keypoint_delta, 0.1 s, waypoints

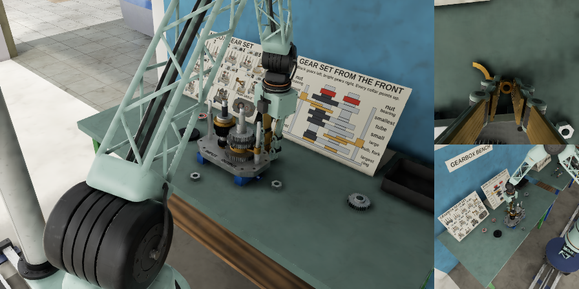R 183 765 1114, 0 100 0, 55 0 -83, 21. Camera 798, 0 55 83, 100 0 0

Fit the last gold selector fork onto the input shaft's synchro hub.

R499469500505500493493500509
